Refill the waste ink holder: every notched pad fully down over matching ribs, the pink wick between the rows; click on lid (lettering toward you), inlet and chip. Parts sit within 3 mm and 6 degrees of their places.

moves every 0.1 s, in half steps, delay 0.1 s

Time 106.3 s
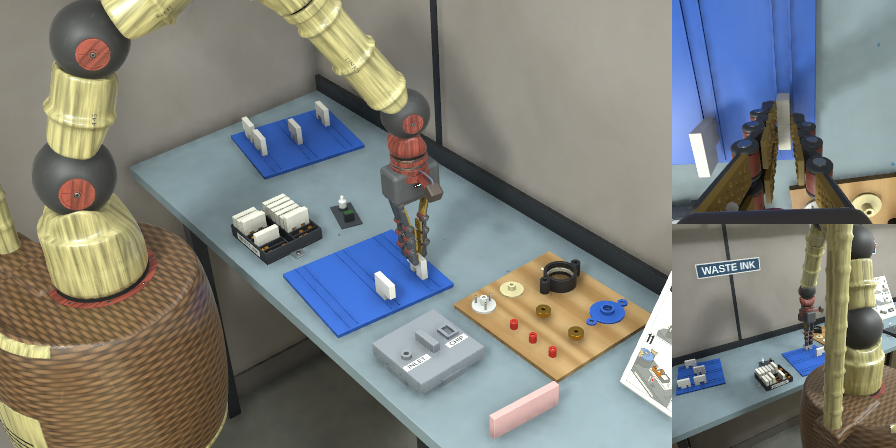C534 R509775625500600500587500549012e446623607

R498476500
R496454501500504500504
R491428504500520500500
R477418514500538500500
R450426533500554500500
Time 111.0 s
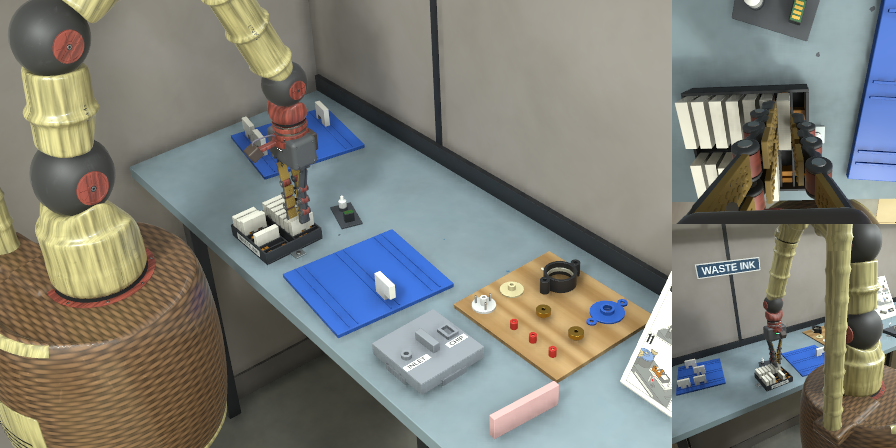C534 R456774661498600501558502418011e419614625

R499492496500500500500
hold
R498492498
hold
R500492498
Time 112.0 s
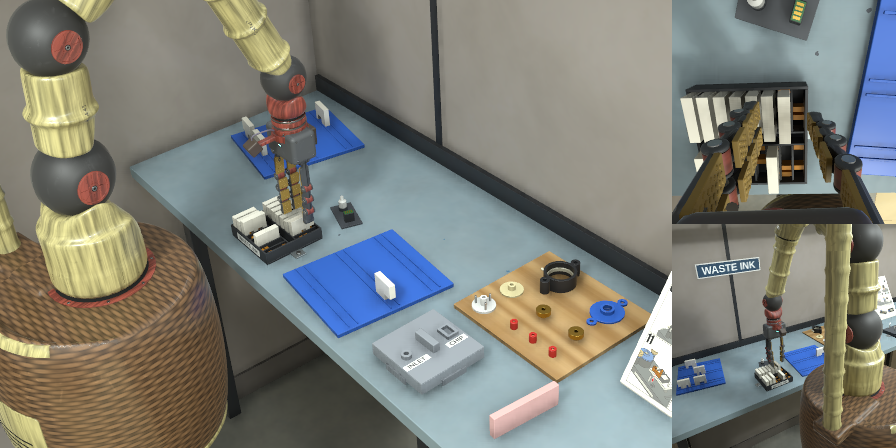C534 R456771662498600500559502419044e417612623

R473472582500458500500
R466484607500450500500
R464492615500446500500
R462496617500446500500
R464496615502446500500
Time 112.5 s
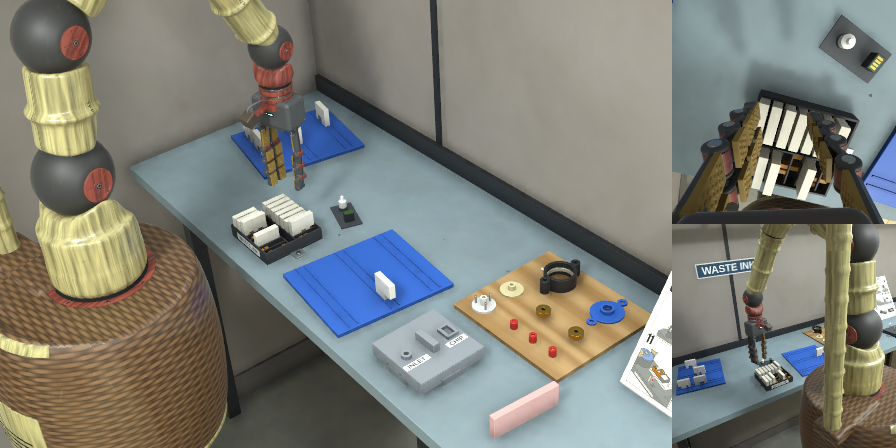C534 R450766682499600499583501444044e412612632

R464496615504446499500
R462496615502444500500
R462496617502444500500
R464496617502446500500
R464498615504446501500
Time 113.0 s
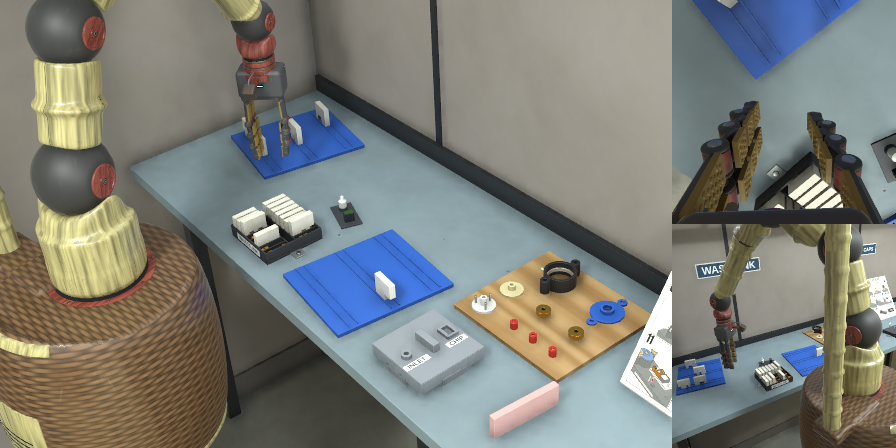C534 R440765712500600498599500489044e408619648

R464498615504446501500
R466504605504448501500
R471510592502454498500
R481518563502466498500
R489520534502480500500
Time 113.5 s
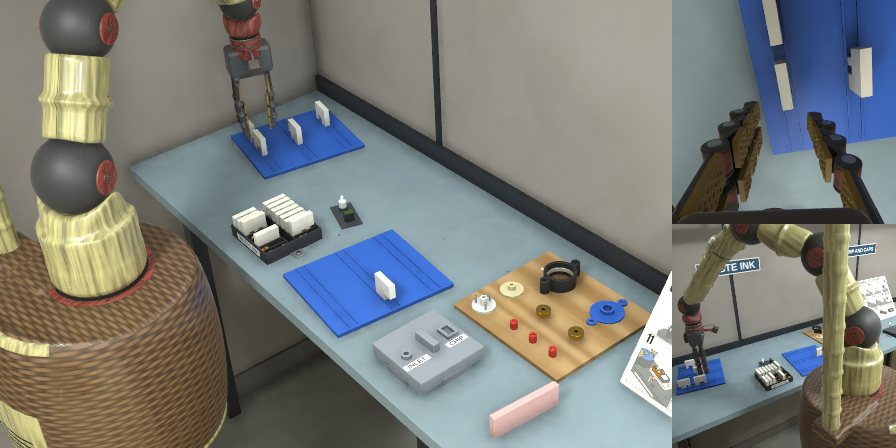C534 R432767740500600499594500534044e405630664

R498514510
hold
hold
hold
hold
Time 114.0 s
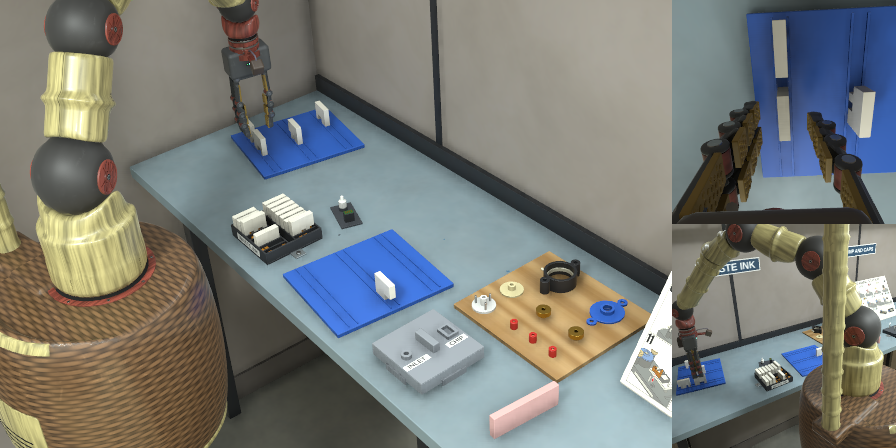C534 R430770745500600499591500542044e405633667

R499508496502500500463
R499518494
R500524492
R501518496
R500510498
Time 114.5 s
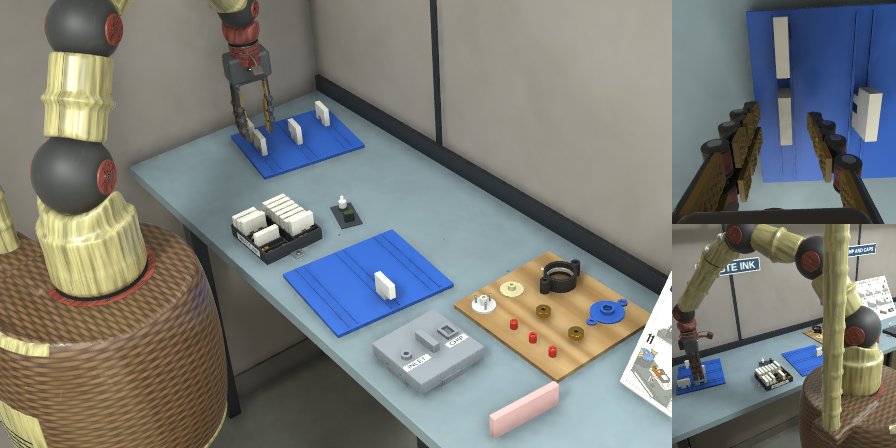C534 R430774745500600500591500542044e405635668

hold
hold
hold
hold
hold
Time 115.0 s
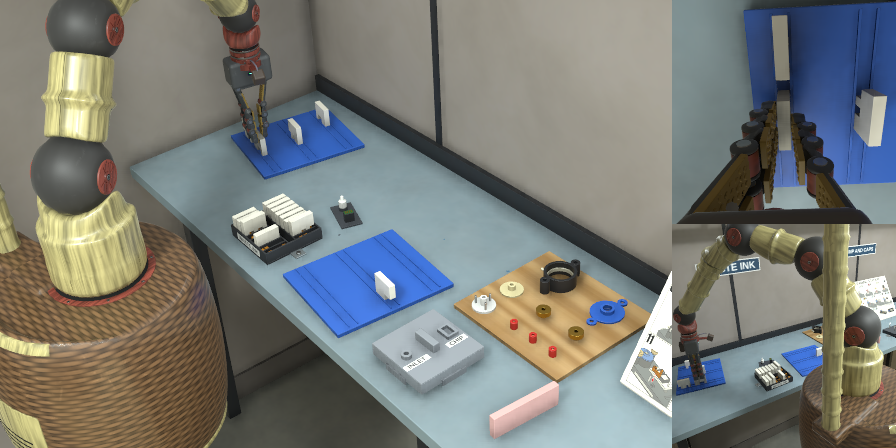C534 R430775745500600500591500542012e405636669

hold
R501476496
R501452494500502500504
R502424488500512500500
R506418473500522500500
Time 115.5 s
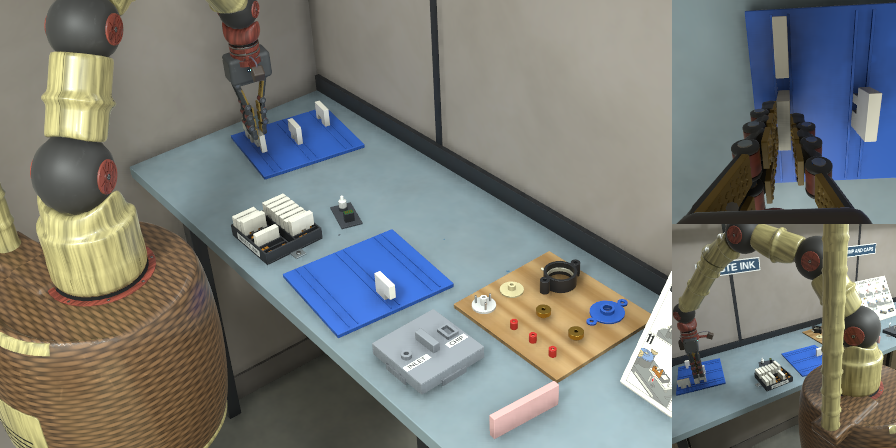C534 R430772745500600500591500541011e405633667

R518428442500536500500
R530450410498546500500
R537472387498552502500
R539488379498552502500
R540496375500552500500
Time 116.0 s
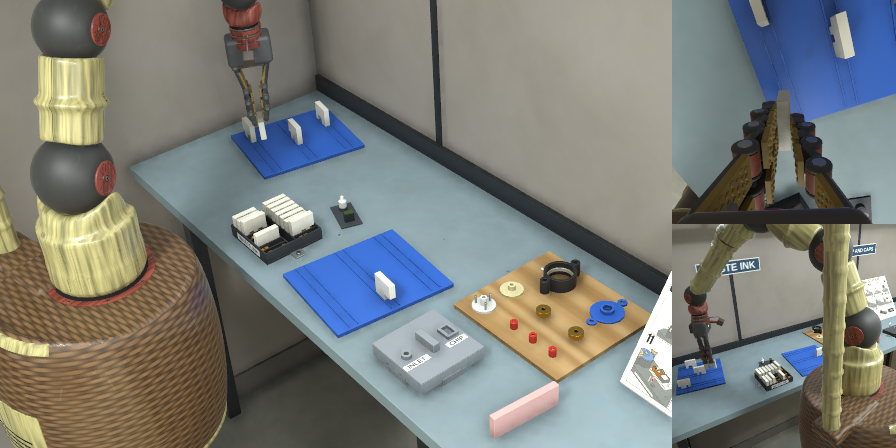C534 R435757729500600501599500511011e405620653

R540498375498552500500
R540498375498552500500
R540498375498552502500
R542498376498552500500
R540498375498552500500
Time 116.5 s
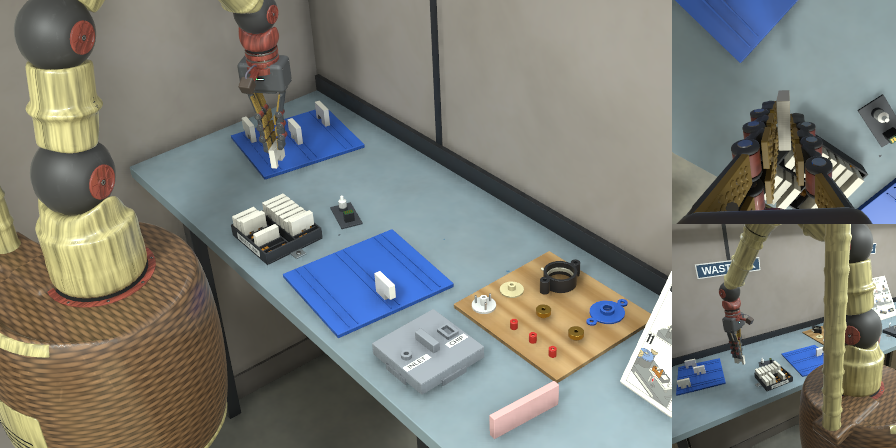C534 R445757698500600501594501466011e408611635

R540498375498552500500
R539500377498550500500
R538506385498548500500
R533512397498544500500
R525520428498532500500
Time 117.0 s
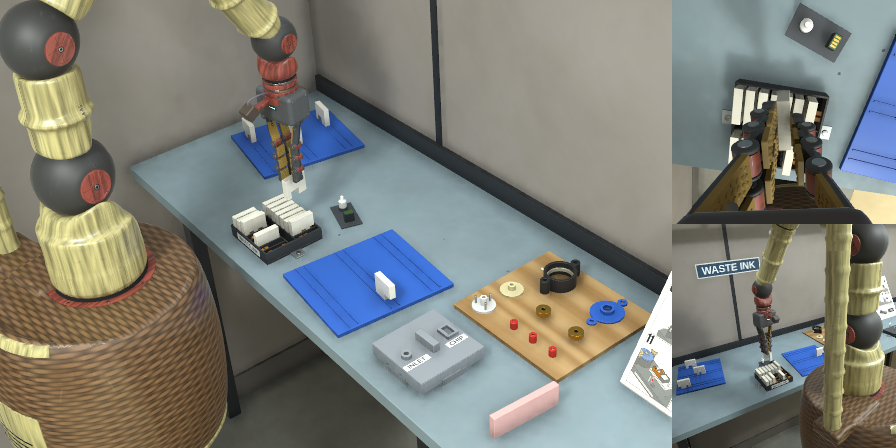C534 R455758668499600501570501429011e409607620

R515526458498520500500
R505518485
R501506496
hold
hold
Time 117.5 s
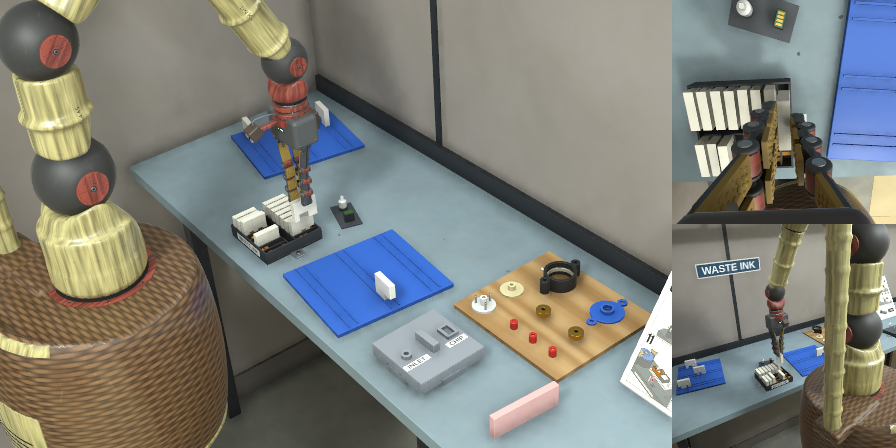C534 R459762658499600500557501418011e412608617

R498510498
R500524498502500502500
R500532500
R500530500
R498524498
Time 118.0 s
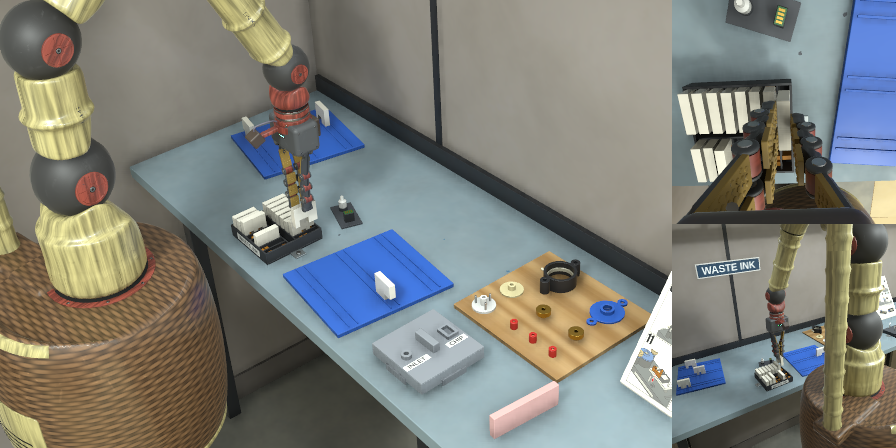C534 R459766658498600501557501418011e415610619

R499520496
R498514498
R498514498
R500512498
R498512498
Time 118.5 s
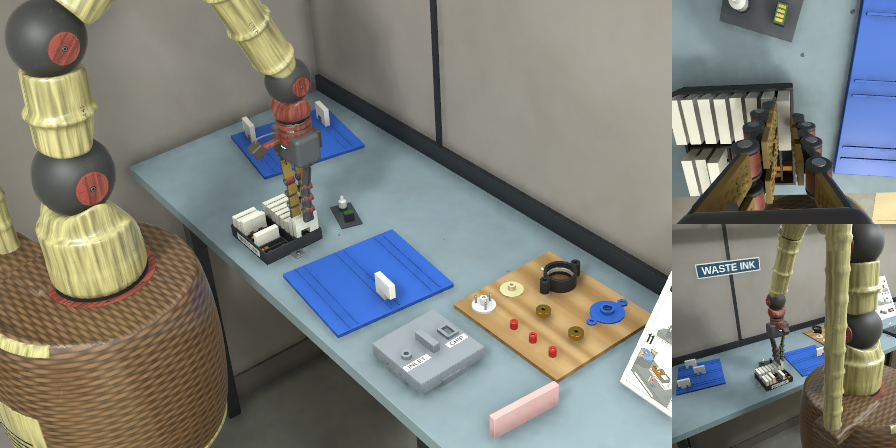C534 R458772658499600501557501418011e418613622

R498512498
R498516498
hold
hold
R498500498500500500510
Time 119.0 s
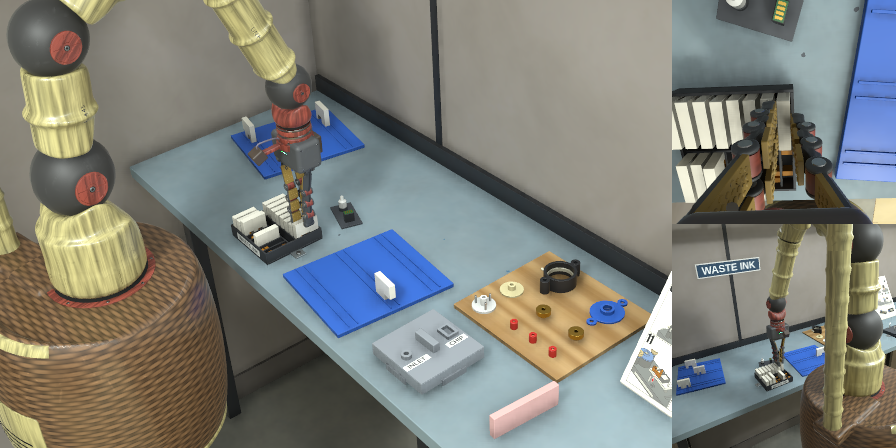C534 R458774658498600501558502418011e420614623

R498496498500500500509
R498494498
R498492498
hold
R500492498
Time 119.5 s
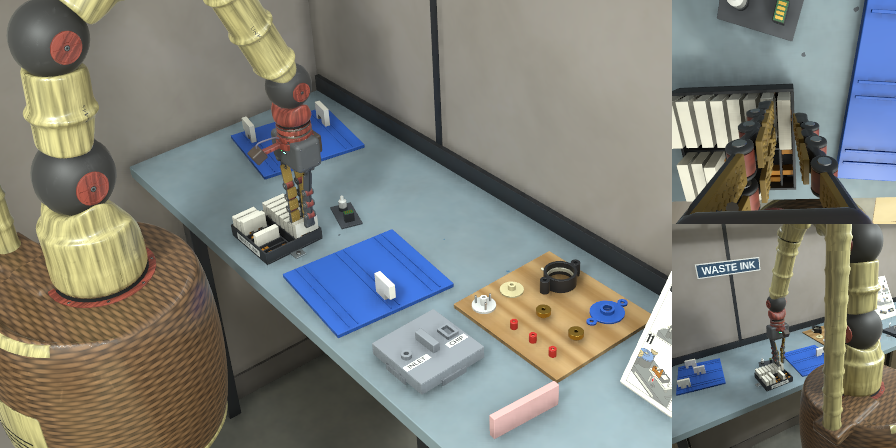C534 R458774658498600501558502418020e419614623

R500492498
R501490496
R504484491
R508480483
R510492482
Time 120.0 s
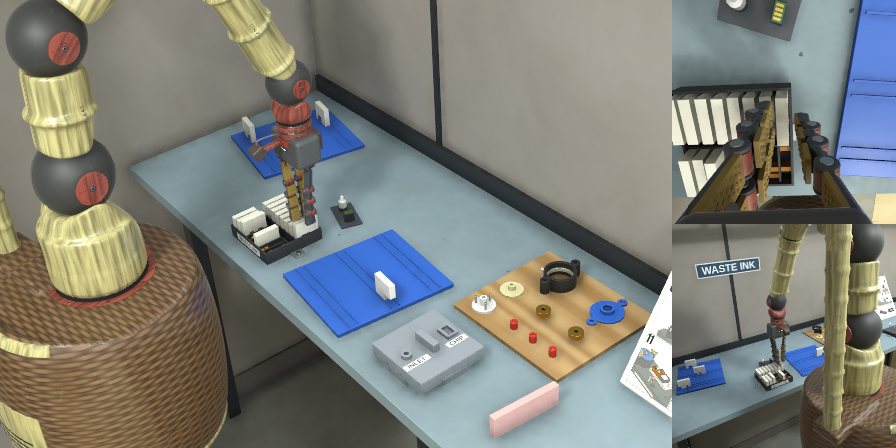C534 R459772657498600501558502418020e418613622

R510510482
R506524489
R503524495
R500516498
R500498498
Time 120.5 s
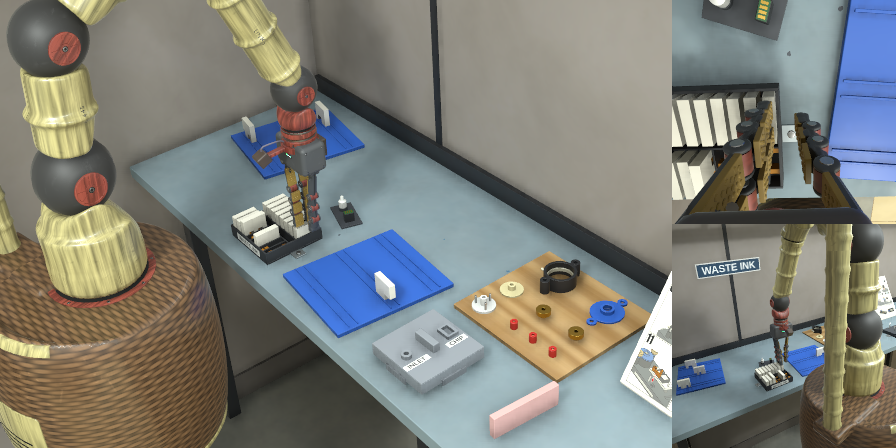C534 R461774655498600501558502418020e420614621

hold
R500496498500500500500
hold
hold
R498494500500500500524
R498490500
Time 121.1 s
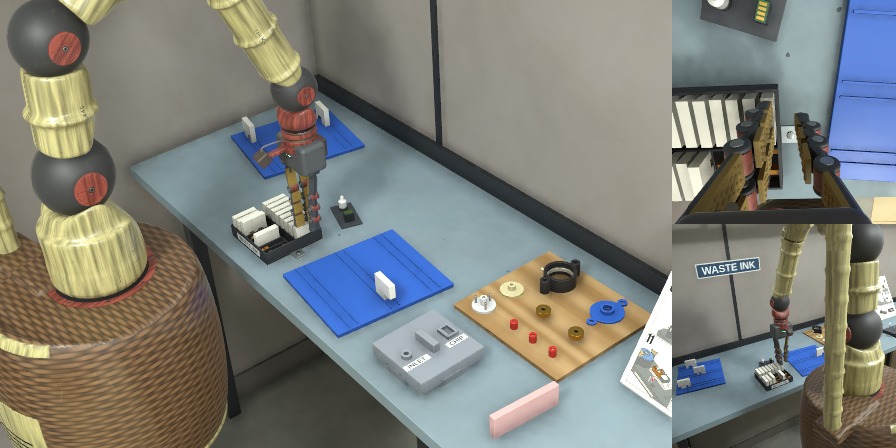C534 R461774655498600501557502418020e420614621

R499474504500502500500
R500462512500506500500
R501458543500516500500
R501466578500528500500
R504478611500542500500
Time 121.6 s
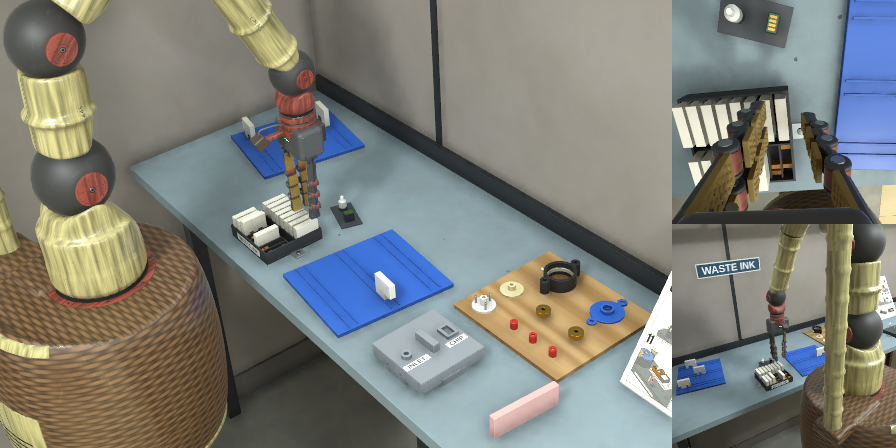C534 R461767660498600501551502414037e417611620

R504490623500552500500
R504496629502558500500
R505496627502558500500
R505494627502558500500
R505496627502558500500
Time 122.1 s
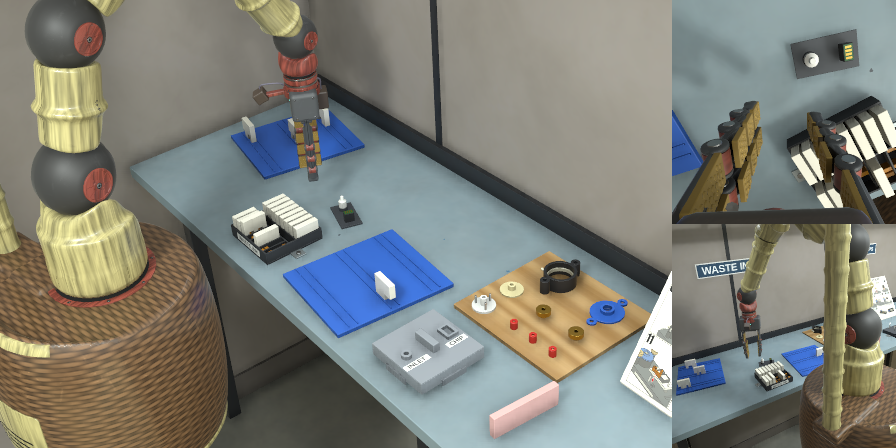C534 R462766689499600500512501401044e418616635

R504496629502558498500
R505498627502558500500
R505496627502558500500
R505496626502556500500
R505496627502556498500
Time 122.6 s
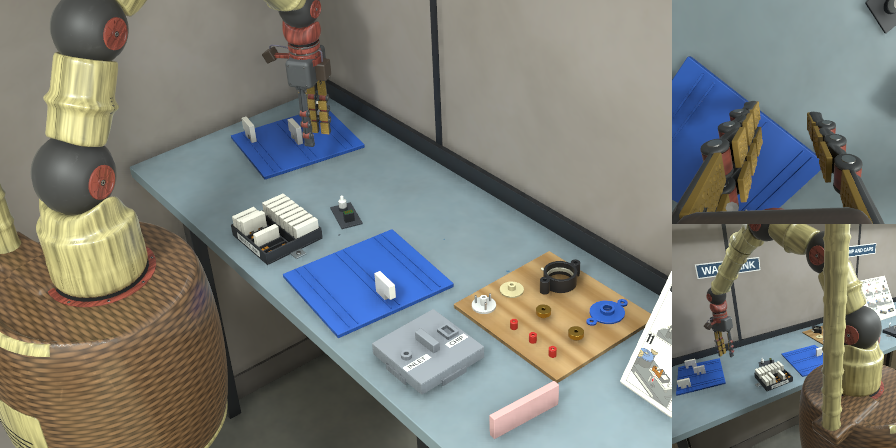C534 R463766722500600499463499407044e420627654

R505496627502558498500
R505496627502558500500
R505498626502556500500
R507504618504552501500
R505510605504546499500
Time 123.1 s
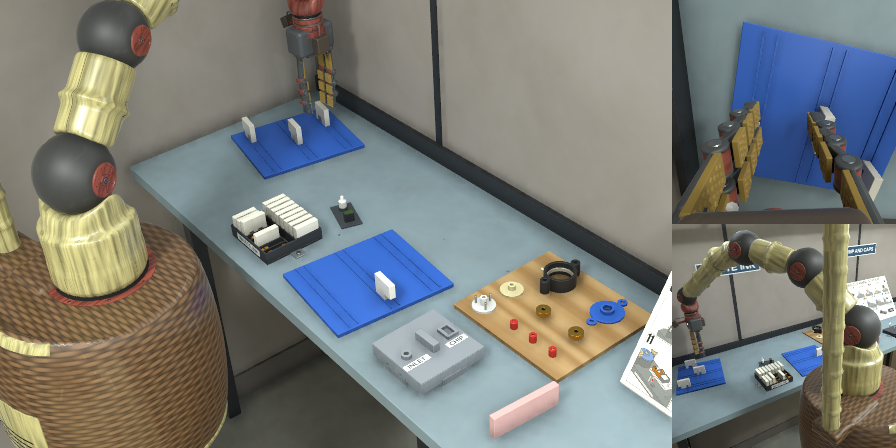C534 R464766758500600499420499440044e422646672

R504518570502534498500
R501522537502520498500
R500514510
hold
R500494498
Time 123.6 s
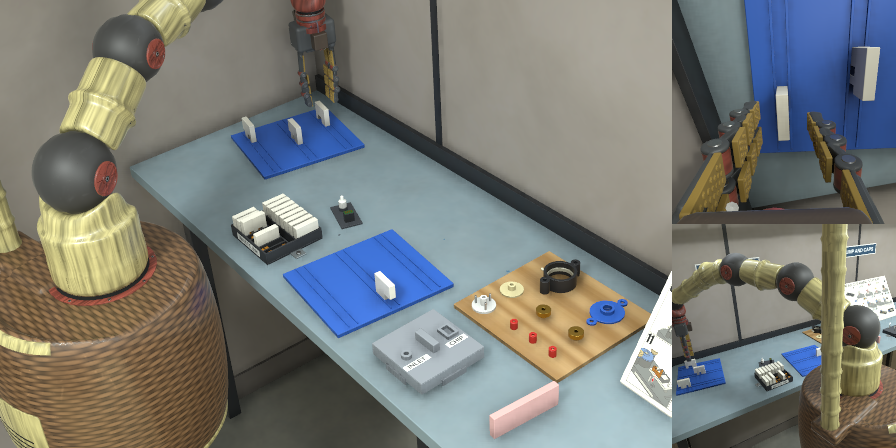C534 R465771772500600499409500458044e423662682

hold
hold
R502508498502500500463
R503518496
R501522494
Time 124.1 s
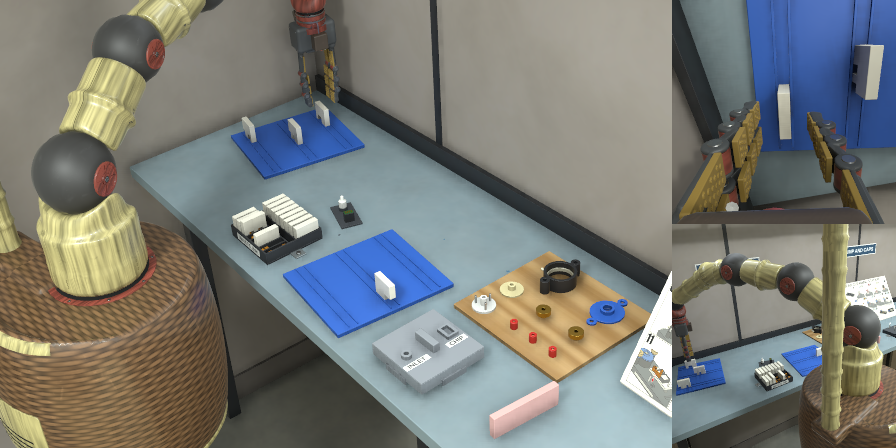C534 R465771772500600500409500458044e423662682

R501518496
R498508498
hold
hold
hold
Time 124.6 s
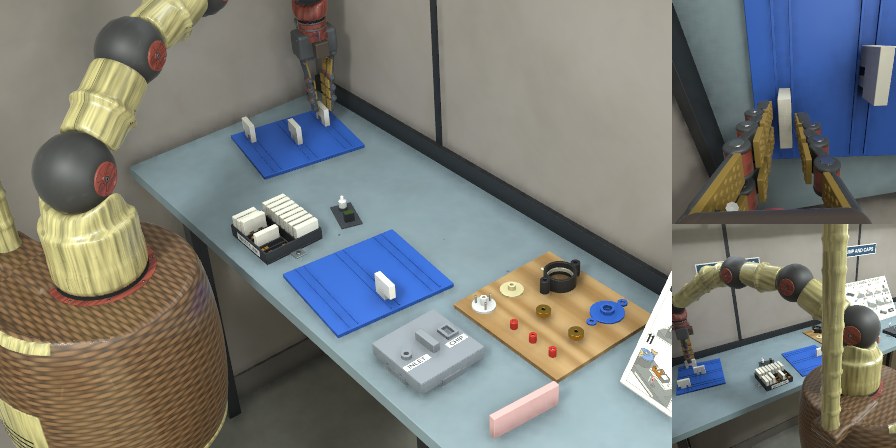C534 R465775772500600500409500458016e423665683

hold
R501498496
hold
R501496496500500500504
hold
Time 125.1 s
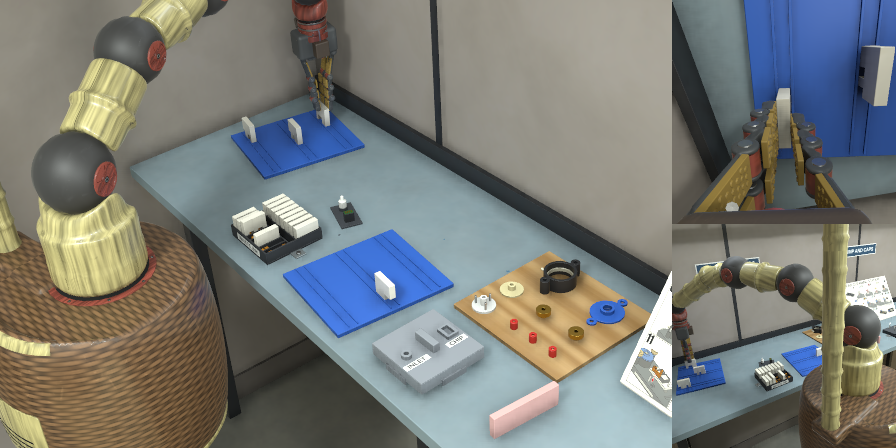C534 R465775772500600500409500458011e423665683

hold
hold
R499496496
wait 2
R499476496
R497452493500498500500
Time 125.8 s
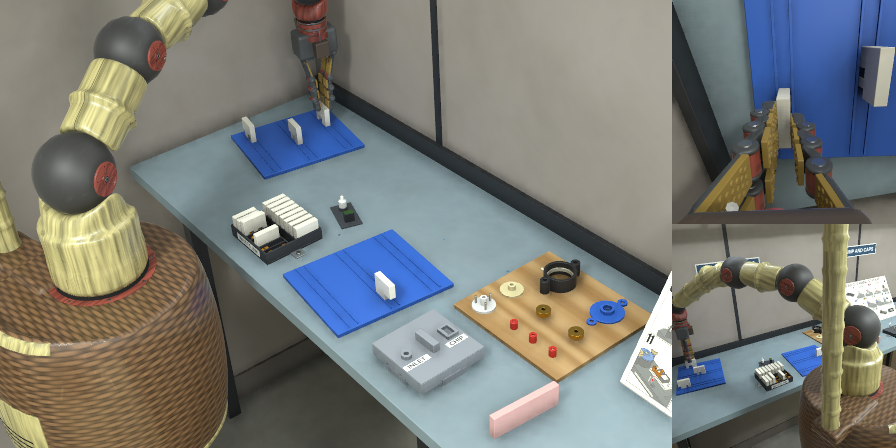C534 R465775772500600500409500458011e423665683

R497424487500490500500
R491416472500480500500
R486426440500468500500
R478448410500458502500
R470472388498450502500
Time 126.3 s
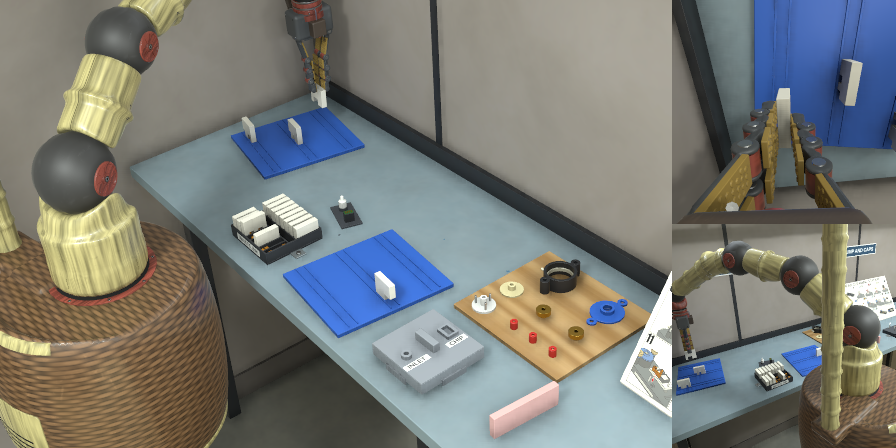C534 R464760767500600501416501446011e421650677

R467486381498446500500
R466496377498446500500
R468498375498446500500
R468498375498448502500
R468498377498446502500
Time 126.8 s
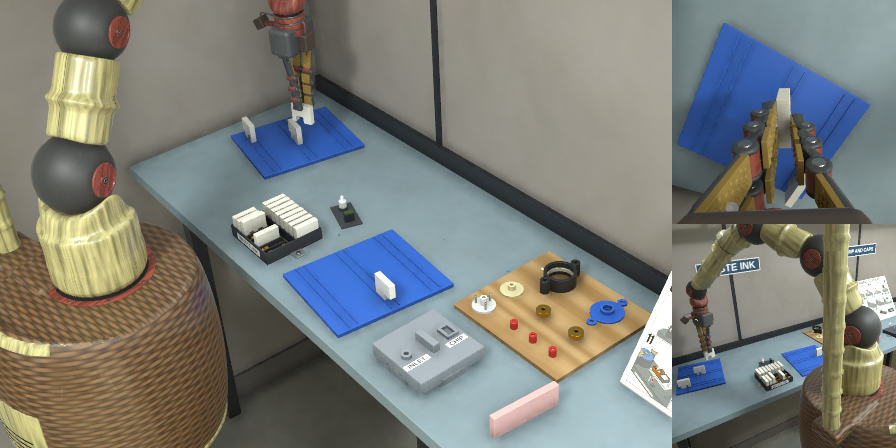C534 R456757741500600502444501417011e415628658

R466498377498446500500
R466498375498446500500
R466498375498448500500
R468498377498448500500
R468498377498446500500
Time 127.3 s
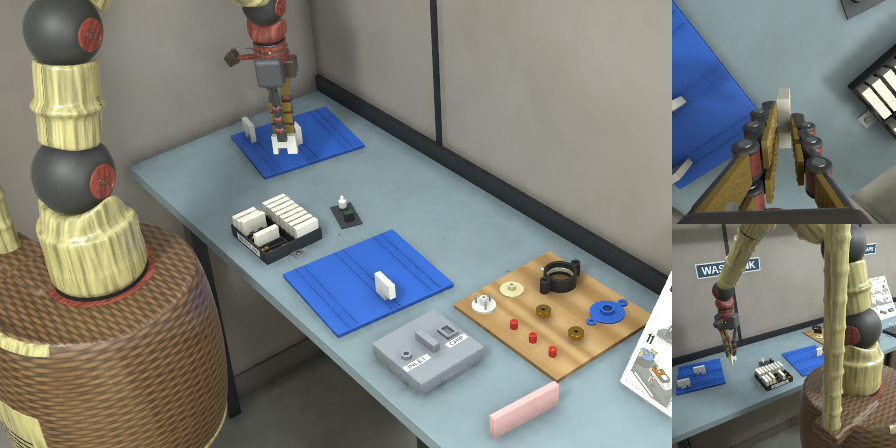C534 R448757710500600502487502401011e409614640

R466498377498446500500
R466498375498446500500
R468500377498448500500
R470506386498452502500
R474512399496458501500
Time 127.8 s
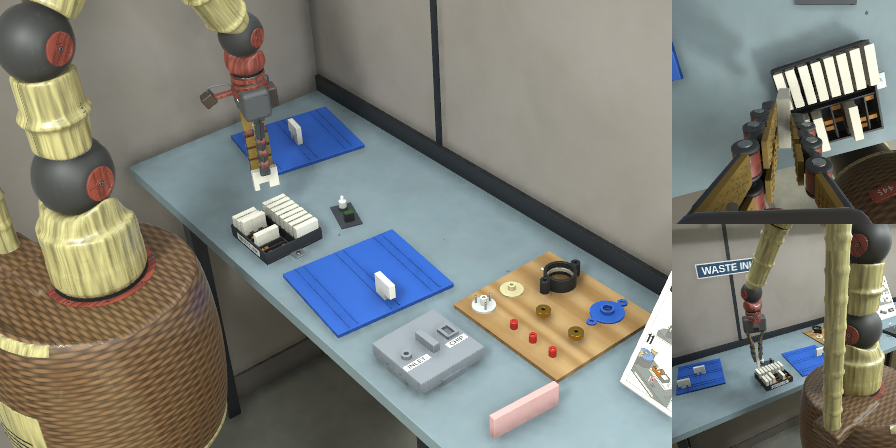C534 R439757676500600502538502407011e402605621

R482522429496472499500
R491526462498484500500
R497518485
hold
hold
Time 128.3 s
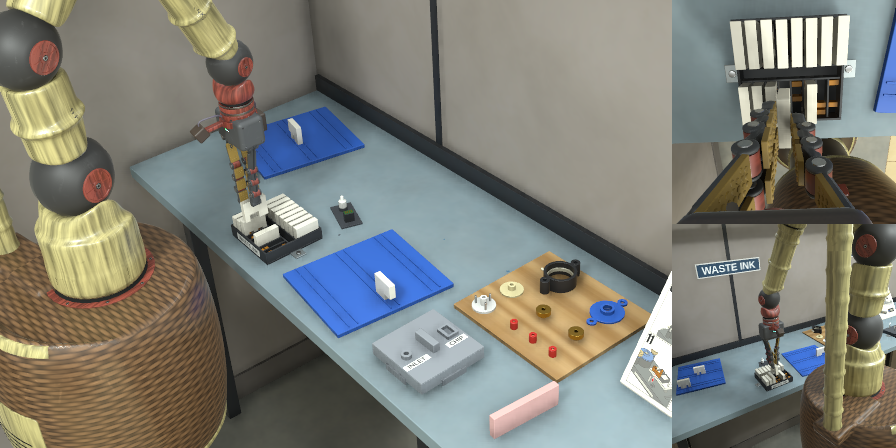C534 R434762661499600500557501418011e400605616

hold
R501508496502500502500
R502522498503500505500
R502530498
R502528498504500501500
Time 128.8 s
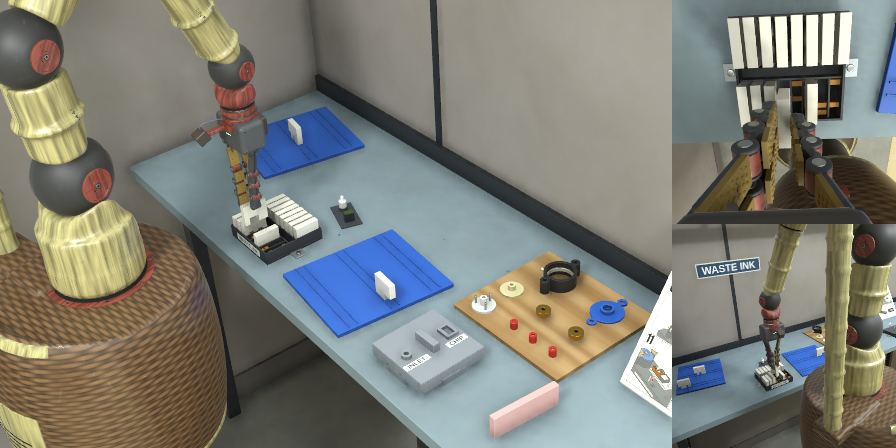C534 R434765660497600501557502418011e402606617

R501524496
R499520496
R500514498500500500500
R500512500
R500512498
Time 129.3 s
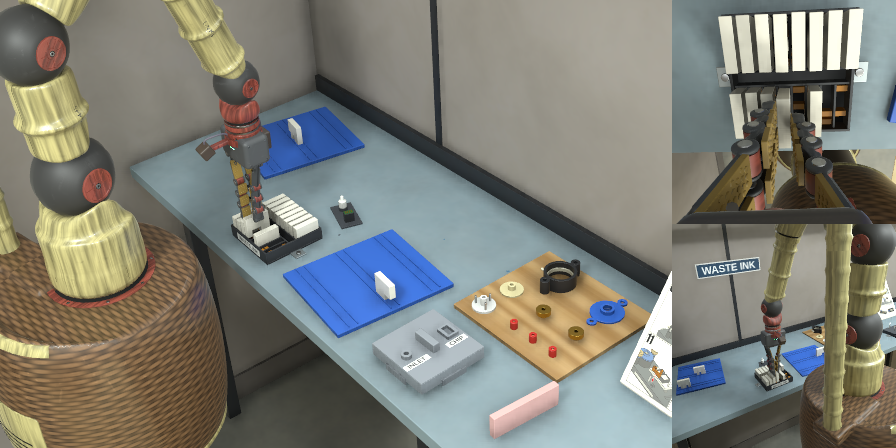C534 R435771660497600502557504418011e406609621

R500514498
R501514496
R500514498
R500510498
R500506498
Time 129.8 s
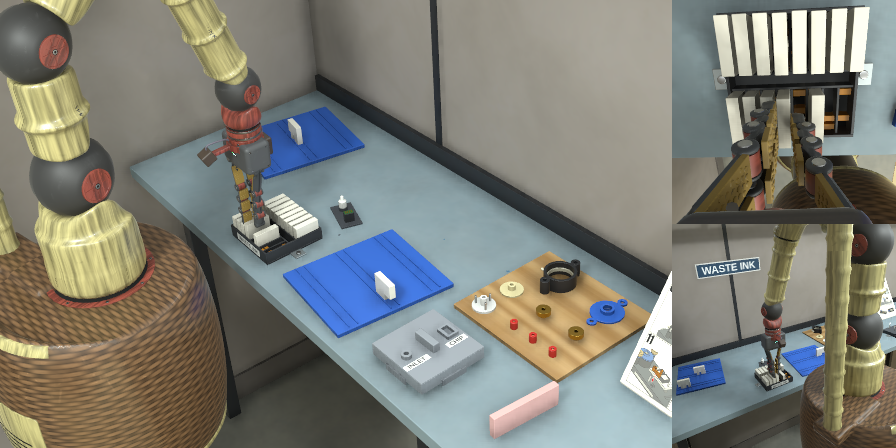C534 R435774661497600502557504418011e408611623

hold
hold
R500500498500500500533
R500494498
R500492498
R500490498
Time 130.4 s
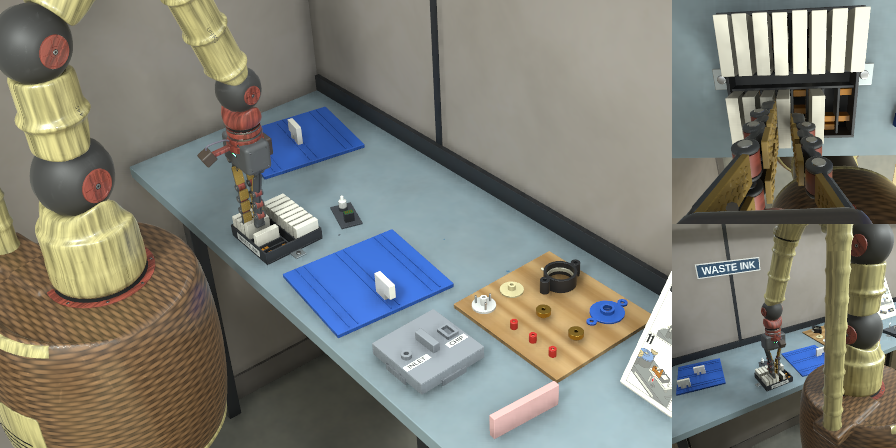C534 R435774661497600502557504418011e407611623

hold
R500488498
hold
R500488498
R500488498
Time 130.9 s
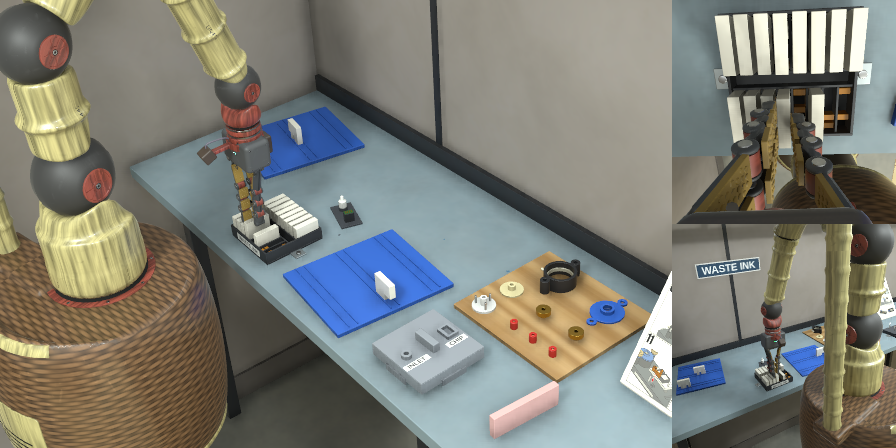C534 R435773661497600502557504418011e407610622

R500486498
R501476506500494500500
R503464523500488500500
R508464559500472498500
R514472591500458498500
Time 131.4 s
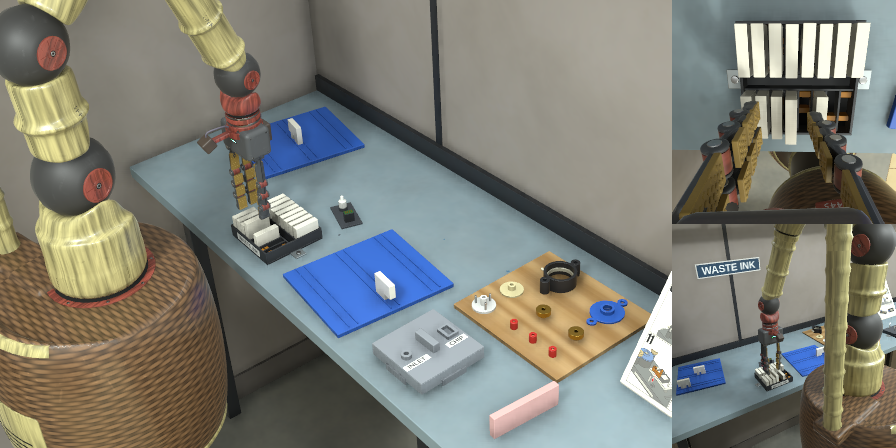C534 R435768663497600502561504421044e405608620

R519484616498450500500
R522492625498448500500
R521496627500446498500
R522496625502446498500
R520494624502446498500
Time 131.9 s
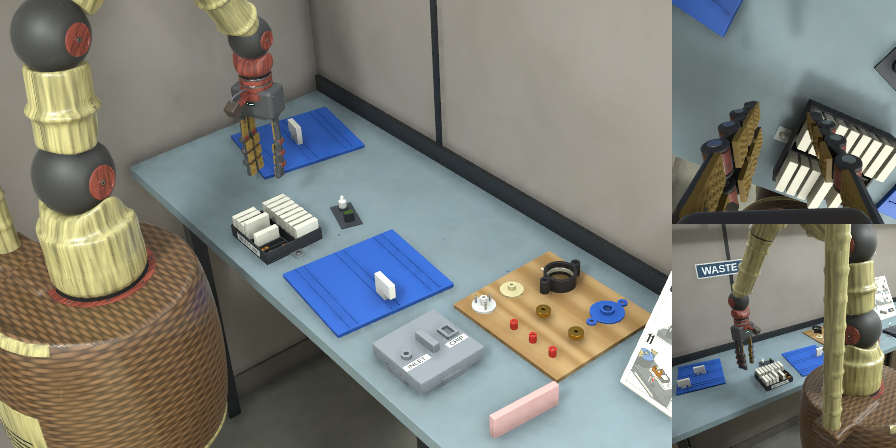C534 R440765694498600499590502456044e407613635

R520494624502446498500
R521494627504446499500
R521496627504446499500
R521496627504446499500
R522498625503446496500
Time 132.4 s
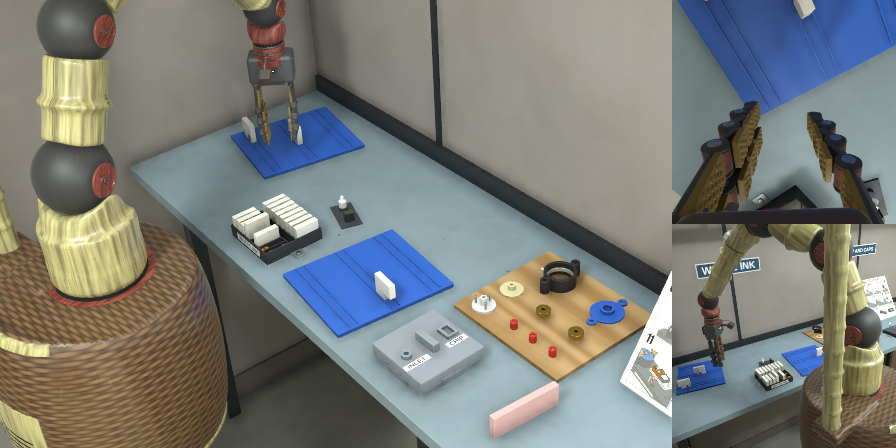C534 R445765724498600499600502498044e411625654

R519504616503448496500
R516510603502452498500
R512520570504466499500
R509524538504480499500
R502516511
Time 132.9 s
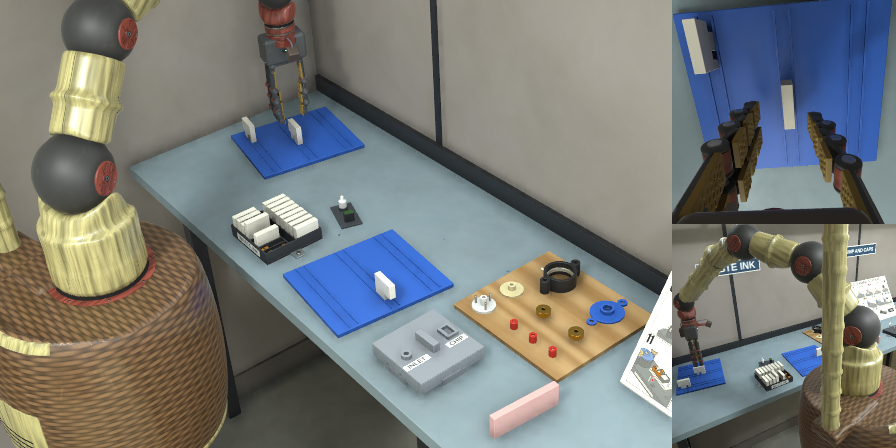C534 R449769753500600499592501540044e414640670

R500502500
R499496496502500500500
hold
hold
R500508498500500500463
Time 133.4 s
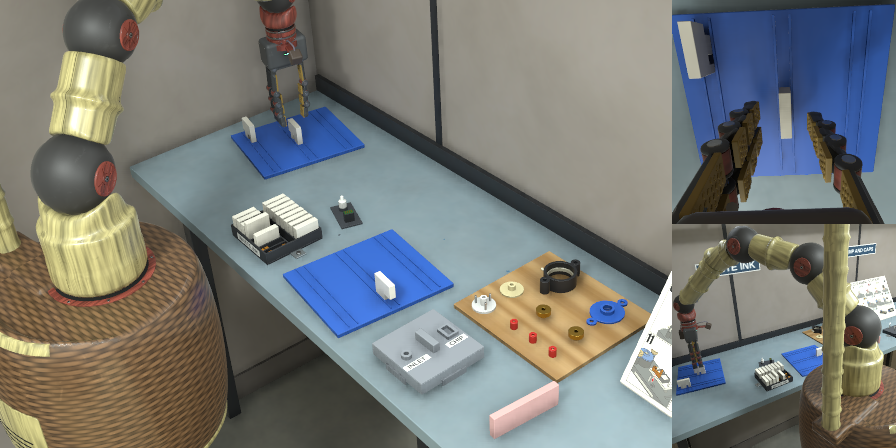C534 R449770753500600500591500542044e415642672

R500518498
R498524498
R500518498
R498510498
hold
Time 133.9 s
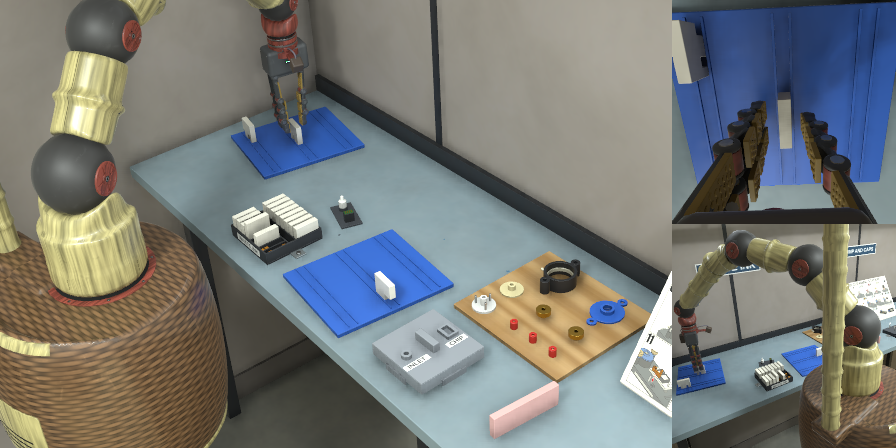C534 R450775754500600500591500542028e415645673

hold
R501494496
hold
hold
hold
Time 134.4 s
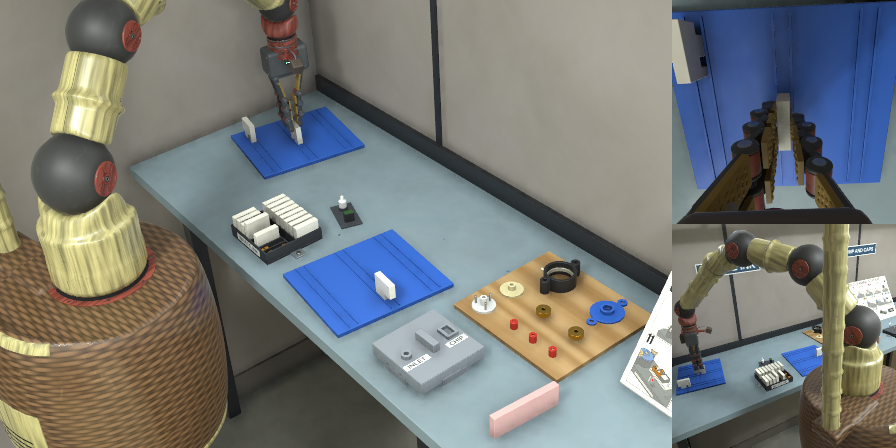C534 R449775754500600500591500542011e415645673

R500474498500502500504
R499450496
R499422485502512500500
R495416464500524500500
R492426429500538500500
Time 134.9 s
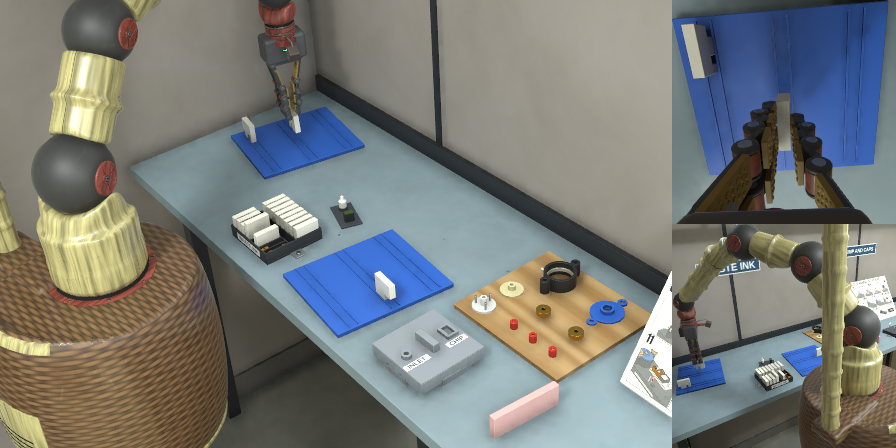C534 R449765752500600501593500537011e414640670

R487452395498546502500
R483478374500550502500
R484490368500552502500
R484498366498552502500
R484498366498552502500
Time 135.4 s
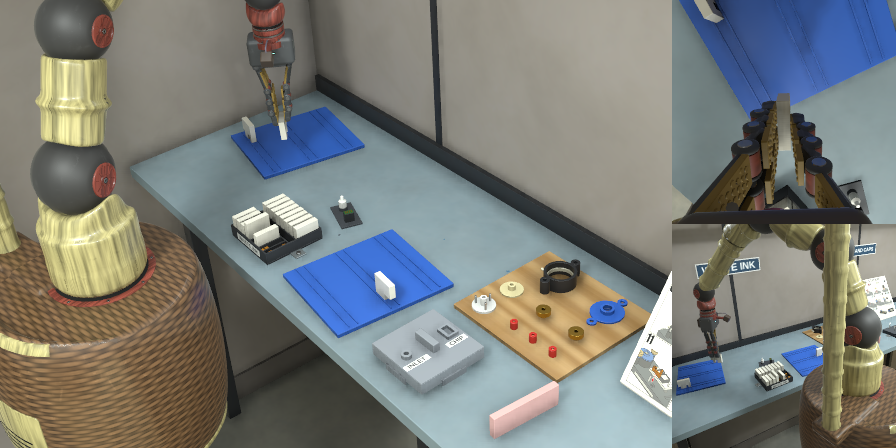C534 R446757725500600502600500497011e410622652

R482498366498552502500
R483498364498552502500
R483498364498552502500
R484498366498552502500
R484498366498550500500
